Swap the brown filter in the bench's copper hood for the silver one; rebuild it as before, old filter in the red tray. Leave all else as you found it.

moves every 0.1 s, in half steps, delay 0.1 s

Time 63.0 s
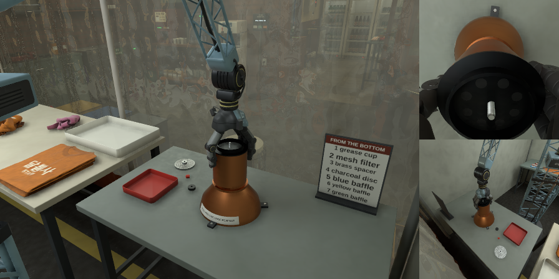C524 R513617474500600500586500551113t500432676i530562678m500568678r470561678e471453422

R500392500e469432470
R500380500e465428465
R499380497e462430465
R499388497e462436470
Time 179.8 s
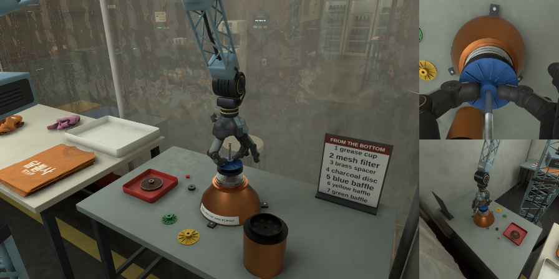C524 R514624474500600500586500551022t500475657i530594676m500521660r470595677e473459422

Rt500499500i500510495m500502500r500510495
Rt500501501i500519489r500517491
Ri500520489r500523486
Ri500519487r500519487
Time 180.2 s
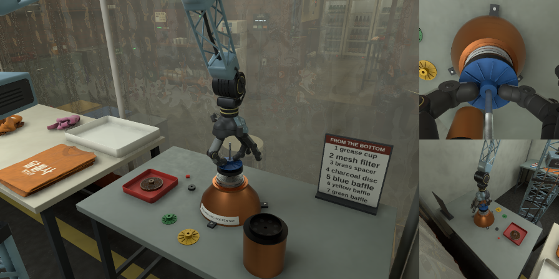C524 R514624474500600500586500551026t500474657i530607670m500523660r470606671e473459422

Ri500513491r500512491
Ri500508493r500507494
Ri500505496r500504496
R499492502
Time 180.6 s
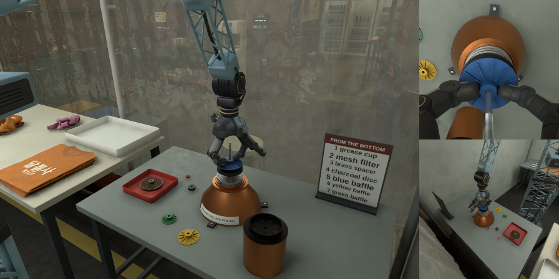C524 R514624474500600500586500551025t500474658i530622659m500523660r470622660e473459422

R500480500r500504496
R500456500r500505496e490468482
R498428499e483452473
R498404499e475436468
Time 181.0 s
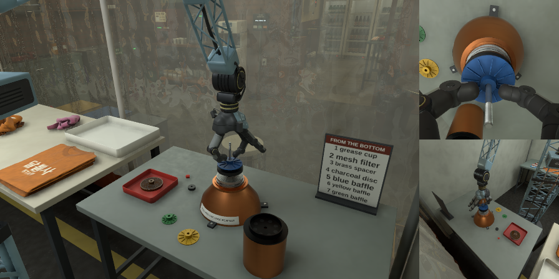C524 R514616474501600500586499551025t500474658i530624657m500523660r470623658e472453420

R498394499e469428470
R489406491499506502500e468432471
R476432474499514502500
R455460451499524502500
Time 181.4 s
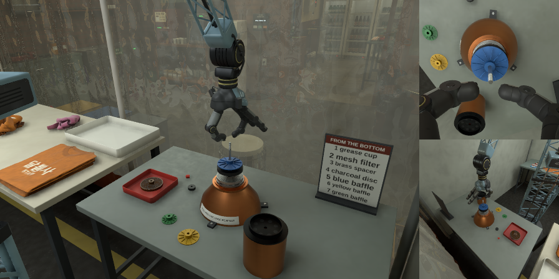C524 R512599473501600500587500548025t500474658i530624657m500523660r470625657e467442416

R437476431500532500500
R425498419502542501500
R423522418501548503500
R433554426499548502500
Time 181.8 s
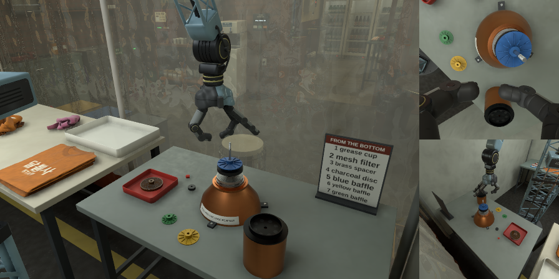C524 R500596459501600500597499526025t500474658i530624657m500523660r470625657e459430413

R447580442499546502500e510522537
R454598456499544502500e526546549
R461606460499544502500e532562559
R465610462500542500500e533570569
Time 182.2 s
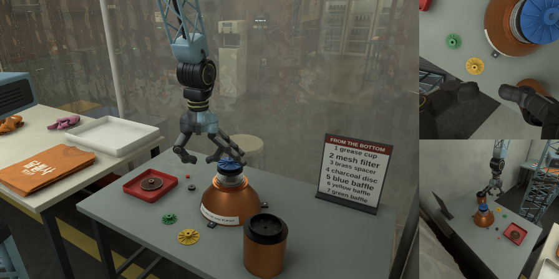C524 R489612448500600500600500494025t500474658i530624657m500523660r470625657e460432419

R465610465500542500500e531580568
R466608463498542499500e532584564
R466608463498542499500
R465604465501540498500
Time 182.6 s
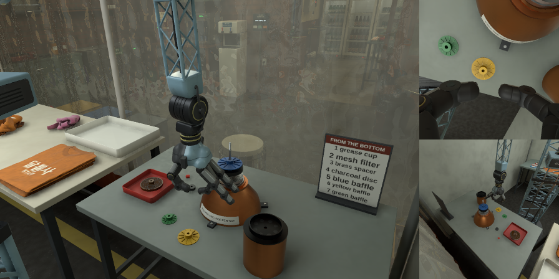C524 R482634441499600500593500464025t500474658i530624657m500523660r470625657e467448430

R469598467501536498500
R478580475498528499500
R488558486498516499500
R495532497
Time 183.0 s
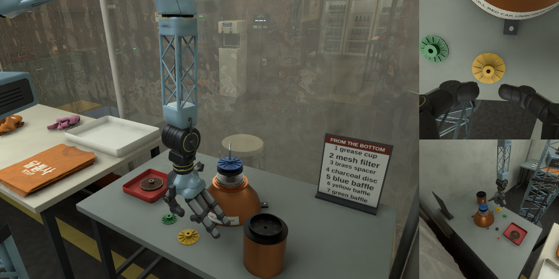C524 R477652435500600500583500444025t500474658i530624657m500523660r470625657e472466437

R497512498
hold
hold
hold
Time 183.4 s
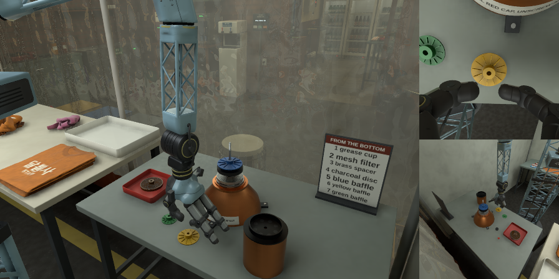C524 R476655434500600500582500443025t500474658i530624657m500523660r470625657e473470439

R500508500
R500520500
R500540500
R503552499
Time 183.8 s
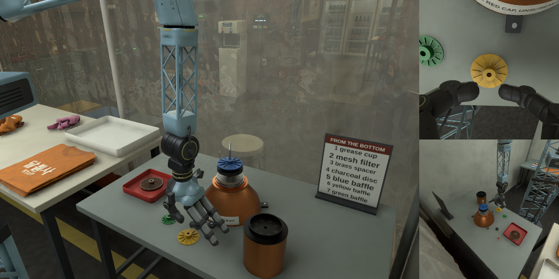C524 R476658434500600500582500443025t500474658i530624657m500523660r470625657e474472439

R501556498
R503546499
R500532500
R497520501
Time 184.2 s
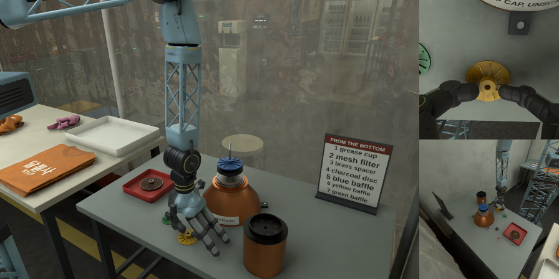C524 R477668434500600500582500443025t500474658i530624657m500523660r470625657e476482440

R499510502
hold
hold
Rt500503500m500497500
Rt500505500m500496500
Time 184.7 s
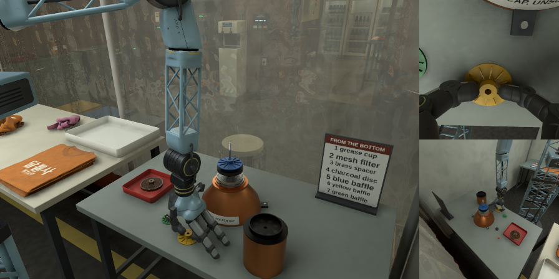C524 R477670434500600500582500443025t500474658i530624657m500523660r470625657e476485441

Rm500496500
Rt500504500m500496500
Rt500501499m500496498r500499501
Rt500506496i500497503m500486493r500495504
Rt500512493i500493506m500478487r500493506
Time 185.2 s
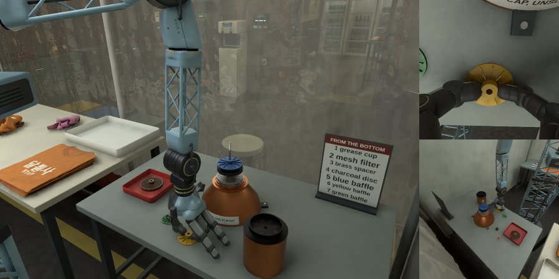C524 R477670434500600500582500443019t500478658i530624657m500520660r470625657e476485441

Rt500513492i500491508m500477486r500493506
Rt500515493i500492506m500477487r500492506
Ri500492506r500492506
Ri500492505r500492506
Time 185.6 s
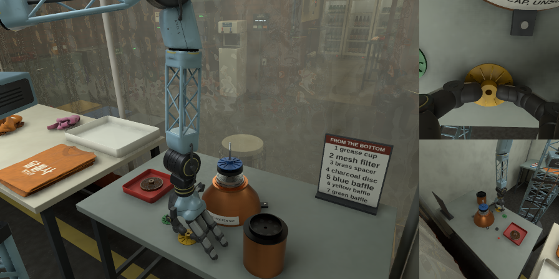C524 R477670434500600500582500443016t500479656i530617664m500518659r470617663e476485441

Rr500492505
Ri500496503m500476486r500492505
Ri500497502r500492505
R496498500r500492505
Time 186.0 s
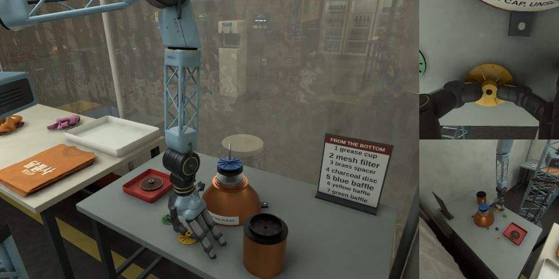C524 R477669434502600499582498443015t500480657i530610669m500518659r470611668e475485443

R496492500
R497486498i500496503r500492505
R498484499i500495503r500492504
R501480498
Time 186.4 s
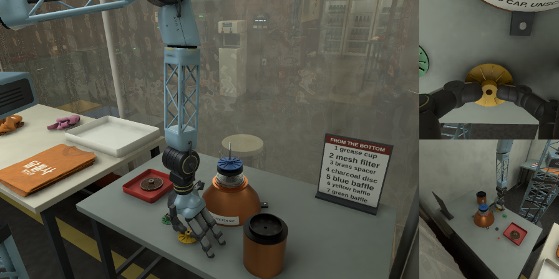C524 R477668434501600499583499444015t500480657i530608670m500518659r470605671e475483442

R502474501i500499500r500495502
R504456505502494501500i500499501r500495502
R508434510500488500500i500497501
R516408517500476500500
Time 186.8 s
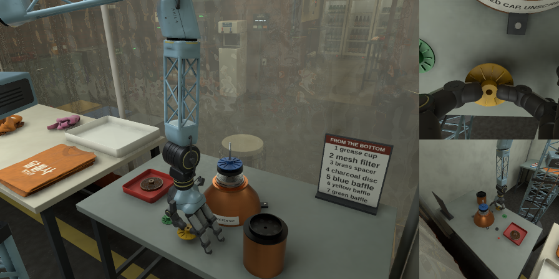C524 R477662435500600500583500444015t500480657i530605672m500518659r470598675e475478440

R520392524500468500500i500500499r500498501
R526384527500464500500i500497501
R526384527499462502500i500495502
R526384527499462502500
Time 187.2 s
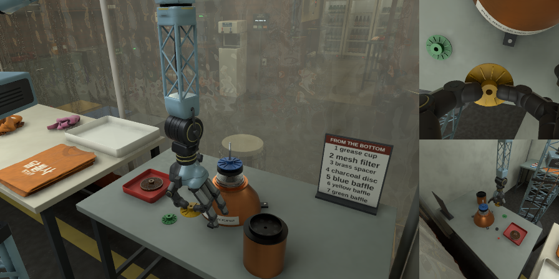C524 R481642439501600500592499462015t500480657i530602673m500518659r470595676e470458437

R526384527499462502500i500495502
R526384527502462501500e466412421
R526384530502460501500e467422412
R533388534499460502500e470434414
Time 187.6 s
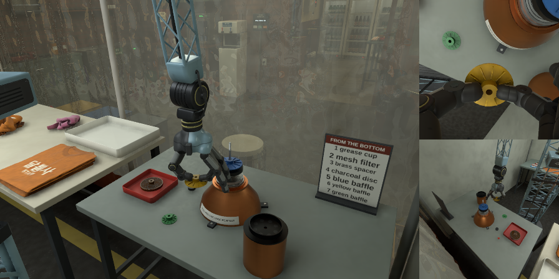C524 R486619444501600500599499488015t500480657i530596676m500518659r470594676e462438426

R541396541499458502500
R555420559502456501500
R567446574502454501500
R577478585501456503500
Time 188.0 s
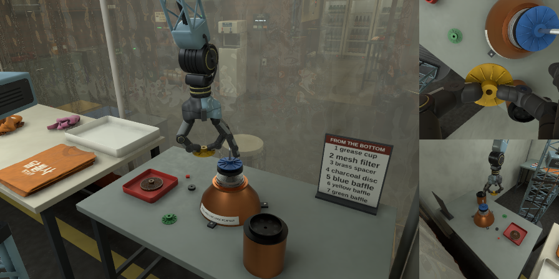C524 R494598453501600500599499517015t500480657i530595676m500518659r470594676e457427412

R580500588499460502500
R572516579500468500500e542564516
R558520563501474498500e535558516
R535526538501484498500e525546513
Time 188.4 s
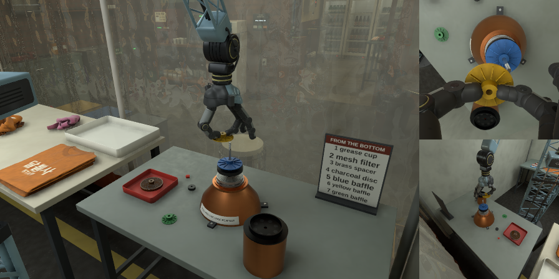C524 R509597469499600499590501544015t500480657i530595676m500518659r470594676e464437412

R516528519501492498500
R504520505
hold
hold
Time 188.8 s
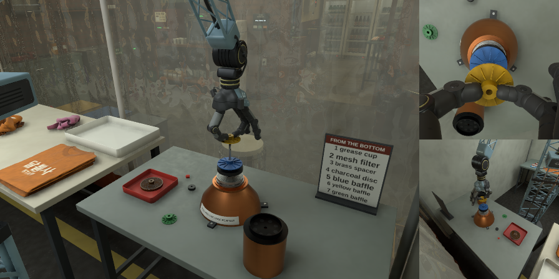C524 R514602474499600499586501551015t500480657i530595676m500518659r470594676e468445415

R498500499501500498500
hold
hold
R500500500
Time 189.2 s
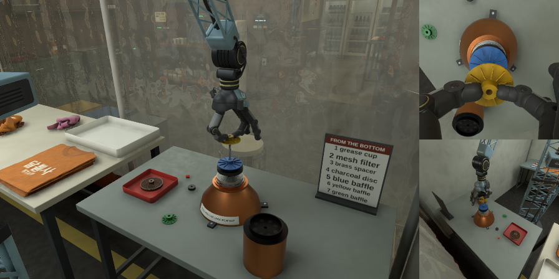C524 R514602474500600500586500551015t500480657i530595676m500518659r470594676e468444415

R498504499
R498508499
R498510499
R500510500
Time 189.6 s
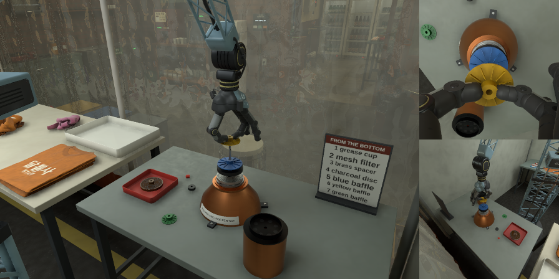C524 R514603474500600500586500551015t500480657i530595676m500518659r470594676e468445415

R500510500
R500512500
R498512499
R498512499
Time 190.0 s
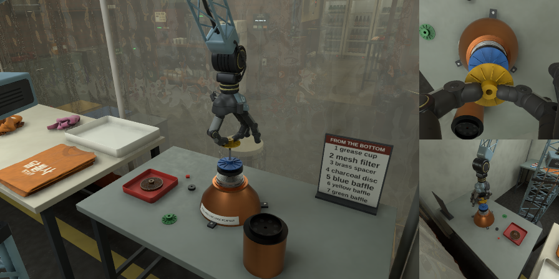C524 R514605474500600500586500551015t500480657i530595676m500518659r470594676e469446416

R499512502
R499512502
R500512500
R500510500
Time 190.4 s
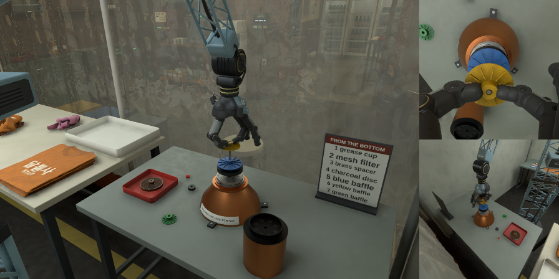C524 R514608474500600500586500551015t500480657i530595676m500518659r470594676e469448417

R500510500
R500510500
R498512499
R498512499
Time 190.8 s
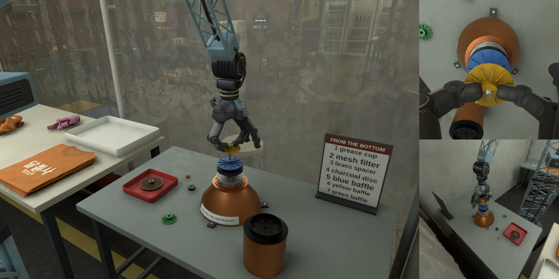C524 R514610474500600500586500551015t500480657i530595676m500518659r470594676e470449417

R500512500
R500500500
hold
hold
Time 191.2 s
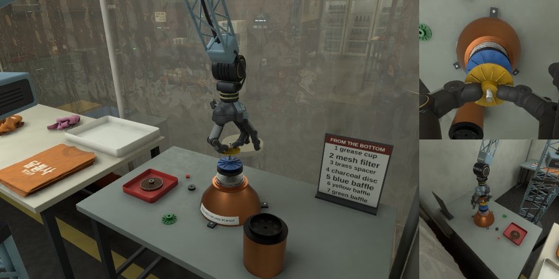C524 R514611474500600500586500551015t500480657i530595676m500518659r470594676e470451418

hold
hold
hold
hold
